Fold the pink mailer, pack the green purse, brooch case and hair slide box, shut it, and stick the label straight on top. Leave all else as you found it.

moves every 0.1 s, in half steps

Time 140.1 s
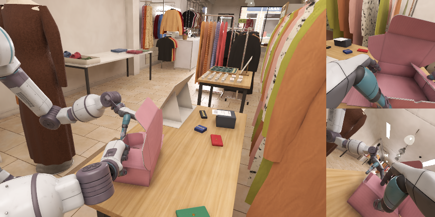C523 R469621409524577559498440580033t521521653i521595655m509554593e359602310 L473628464514573433401508489111t521508654i531379655m504373654e339638532

R500502500494502499500t500504500i501495500 Li497494498m503509501
R499504502484506502500t500505500i501494500
R498504504475510502500t500505500i501494500 Li497493498m503510501
R498506504472510503500t500504500i501493500 Lt500500499m504511501
R498508504474508504500t500504500i501493500 Li496492498
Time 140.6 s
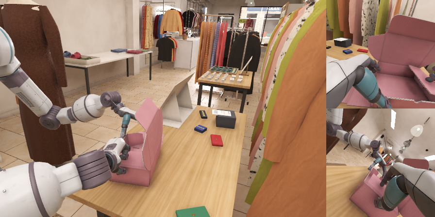C523 R469622409525586544504453588025t522527653i522591655m509554593e361597306 L473628464514573433401508488111t521507654i531379654m505373654e339638532

R500510500474506504500t500504500i501492500 Lm504512501
R502512501474506504500t500504500i501492500e523462488 Lm504513502
R502512501474506504500t500504500i501491499 Lm504514502
R502514501477504503500t500504500i501490499 Li495492498m505515502
R503512499481504503500t500505500i501496499
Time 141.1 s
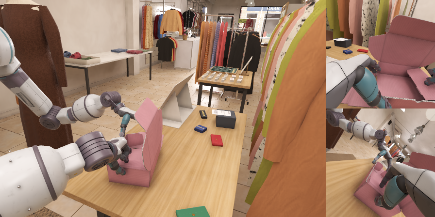C523 R469625409524593526509471595018t522532654i522586656m509554593e366588304 L473628464514573433401509489111t521507653i531379655m505374654e339638532

Rt500505499i501490498m500500499 Lt500500501i495490498m505515501
R501504498m500500498 Li494489497m505516501
Rm500500497 Lm505516500
R500500500 L500500500500500500500i494490496m505517500
Rt501504499m500500498 Li494487495
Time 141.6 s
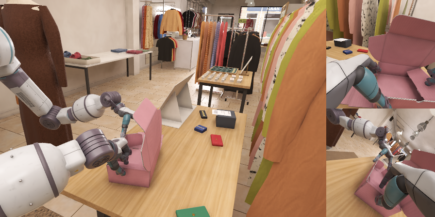C523 R469626408524595522511475596015t521533653i523582655m509554590e367587304 L473628464514574434401509489109t521508654i531381657m505376654e339638532

L500500500i494492496
Lt500500499i493491496m506516501
Li493483492
Lt500498499i493481491
R502504501497500501500 Lt500499500i493480490
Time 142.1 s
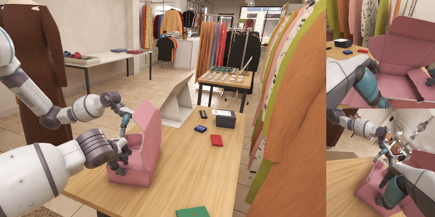C523 R469625408524595522510475596014t522533653i523581655m509554589e367587304 L473628465515574434401509489108t521507653i531381654m505377654e339638532

R501506503496500500500 L499502497495500502500i492481491
R501508503491502501500 Li492484494m507516501
R499512502486502503500 L500502500m507516501
R500514500483502504500 Li491485495
R503512499486502503500 Lm507518500
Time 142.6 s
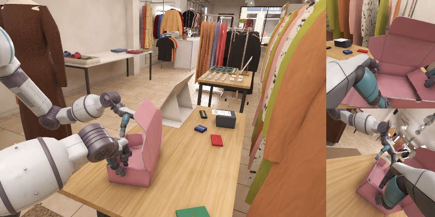C523 R469627408523597512512485598012t522535653i523580654m509554589e370585305 L473628464515573433401509488110t521507653i531378652m505375654e339638532

R502510496488502502500 Li490485496
R500510496490502502500t500503499i500498499 Li490486496
R500510496490502502500 Li489487497m508519500
R502510496i500498500 Li489489497
R502508496496500500500
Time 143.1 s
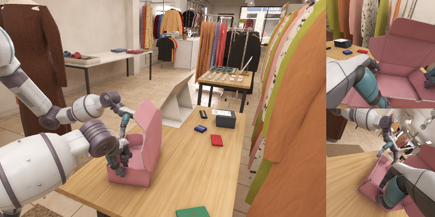C523 R469628407522597505514491599009t522537652i523580654m509554589e372584305 L473627464515573433401510489109t521507653i531378654m506378654e339638532

R500508496 Li489487496m507518500
R500506496497500501500i501496499 L503508499498500504500i488486495
Lm506515500
Rt500499500 Li488485494
Li487485494m506514500
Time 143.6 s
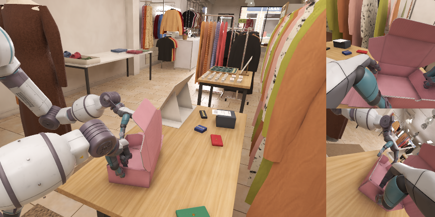C523 R469628407522597504514492599009t522537652i523580654m509554589e372583305 L473627464515572433401511490108t521507653i531378655m506379654e339638532

Lm506514501
Lm506513501
hold
Li486485494
Lm506513501
Lm506512501
R502504496500500500500
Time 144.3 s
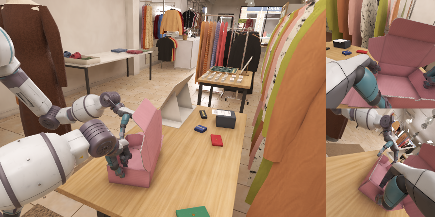C523 R469628407522597504514492599010t522537652i523580654m509554589e372583305 L473627464515572433401511490108t521507653i531378656m506379654e339638532

R502502496504500500500 Li485484492
R500502496506500501500 Lm505511501
R500502496506500501500t500501500i500496499
R500502496507500499500 Li485487492
R502500496507500499500 L503508503i485487492
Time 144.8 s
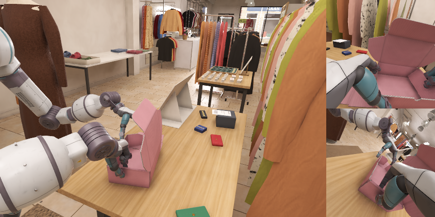C523 R469628407522597508514488598009t522537652i523580654m509554589e370585304 L473627464515573433401511490108t521507653i531378656m506378654e339638532

R502500494509500499500i501495499 Li484482489m506510501
R502500494509500499500 Li485486491
R500502496507500499500 Li485481488
R500500496507500499500 Li485486490m507509502
Rt500501500 Li485484488
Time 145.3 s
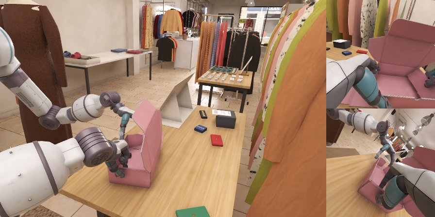C523 R469628406524596516514481597009t522537652i523579654m509554589e367586303 L473627464515572433401511490110t521507653i529376653m505377655e339638532

R501502498504500500500 Li486488492
hold
R502502501500500500500t500503500i501495499 Li501505504m501499499
Rt500504499m500500499 Li505509506m499494499
Rt500505499i501494499 Lm498493499
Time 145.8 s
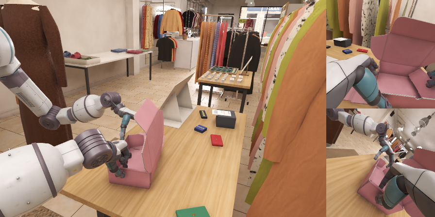C523 R469627406524596517514479597009t522537652i524578654m509554589e367586303 L473628464514572432401509489111t521507653i524364648m508387656e339638532

R500502500t500507499i501493499 Lm498492499
Rt500508498i501492498m500500499 Li503506503m499495499
R500500500502500501500t500509498i501491498 Li503507503
R500500500504500500500t500510497i501489497m500500498 Li503508503
R500498500t500511497 Li502506502
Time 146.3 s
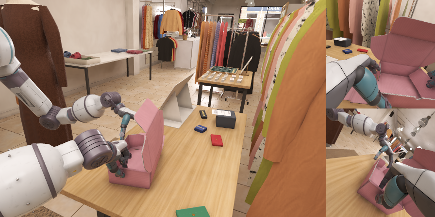C523 R469627406524595518514478597007t522538652i524576654m509554587e366587303 L473628464514572432401508489109t521507653i530377655m506377654e339638532

R500498500503500499500t501512497i502489497
R500496500503500499500t501513497i502489497
Rt501513497i502488496m500501498
Rt501513497i502487496m500500497 Li500499500
Ri502487496m500500496
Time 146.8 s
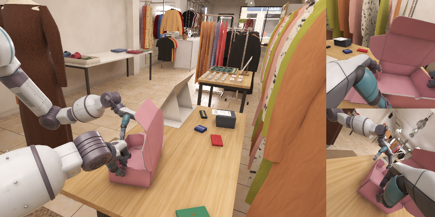C523 R469627406524595520514476596002t522542652i524574654m509555584e365587303 L473628464514572432401508489108t521507653i531380656m506377654e339638532

Ri502487496m500500496 Li500498500
Rt501511497i502487496
Rm500501497 Li499499499
Li499499499
Rt501512497i502487496
